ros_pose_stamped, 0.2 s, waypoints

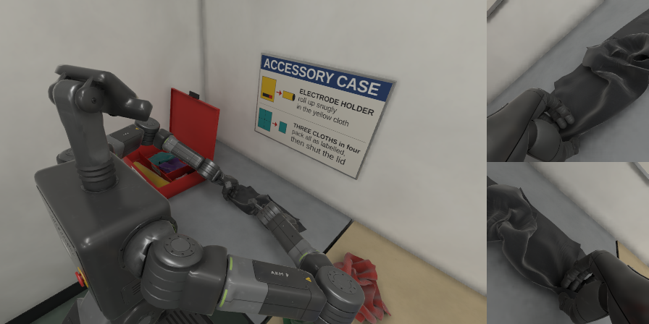R 493 -195 814, 2 0 -100, 100 -8 2, 9, tips 16 40 121, 21 61 123, 4 66 124, -12 63 122, -28 65 109. L 511 99 816, 1 0 -100, -100 8 -1, 22, tips 15 -29 124, 21 -66 125, 4 -67 125, -12 -65 122, -28 -67 109. Base. Camera -89 -469 1559, 64 53 -55, 67 -74 5
right_pose: {position: {x: 0.4933, y: -0.1954, z: 0.8141}, orientation: {x: 0.735, y: 0.678, z: 0.005, w: 0.006}}
right_gripper: {position: 0.0092}
right_thumb: {thumb_x: 0.0161, thumb_y: 0.0395, thumb_z: 0.1208}
right_index: {index_x: 0.0206, index_y: 0.0614, index_z: 0.1235}
right_middle: {middle_x: 0.0042, middle_y: 0.0660, middle_z: 0.1238}
right_ring: {ring_x: -0.0124, ring_y: 0.0630, ring_z: 0.1217}
right_little: {little_x: -0.0276, little_y: 0.0653, little_z: 0.1095}
left_pose: {position: {x: 0.5112, y: 0.0992, z: 0.8156}, orientation: {x: -0.677, y: 0.736, z: -0.002, w: 0.002}}
left_gripper: {position: 0.0223}
left_thumb: {thumb_x: 0.0155, thumb_y: -0.0295, thumb_z: 0.1235}
left_index: {index_x: 0.0207, index_y: -0.0664, index_z: 0.1253}
left_middle: {middle_x: 0.0038, middle_y: -0.0672, middle_z: 0.1249}
left_ring: {ring_x: -0.0124, ring_y: -0.0652, ring_z: 0.1218}
left_little: {little_x: -0.0276, little_y: -0.0672, little_z: 0.1088}
base: {forward: 0.0000, left: 0.0000, turn_left: 0.000}

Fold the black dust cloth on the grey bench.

right_pose: {position: {x: 0.4930, y: -0.1959, z: 0.8119}, orientation: {x: 0.735, y: 0.678, z: 0.003, w: 0.004}}
right_gripper: {position: 0.0167}
right_thumb: {thumb_x: 0.0151, thumb_y: 0.0325, thumb_z: 0.1248}
right_index: {index_x: 0.0206, index_y: 0.0631, index_z: 0.1254}
right_middle: {middle_x: 0.0041, middle_y: 0.0645, middle_z: 0.1253}
right_ring: {ring_x: -0.0124, ring_y: 0.0620, ring_z: 0.1217}
right_little: {little_x: -0.0276, little_y: 0.0633, little_z: 0.1095}
left_pose: {position: {x: 0.5117, y: 0.0999, z: 0.8135}, orientation: {x: -0.677, y: 0.736, z: 0.000, w: 0.000}}
left_gripper: {position: 0.0198}
left_thumb: {thumb_x: 0.0154, thumb_y: -0.0305, thumb_z: 0.1245}
left_index: {index_x: 0.0207, index_y: -0.0614, index_z: 0.1253}
left_middle: {middle_x: 0.0038, middle_y: -0.0632, middle_z: 0.1249}
left_ring: {ring_x: -0.0125, ring_y: -0.0613, ring_z: 0.1218}
left_little: {little_x: -0.0276, little_y: -0.0632, little_z: 0.1088}
base: {forward: 0.0001, left: 0.0001, turn_left: 0.000}
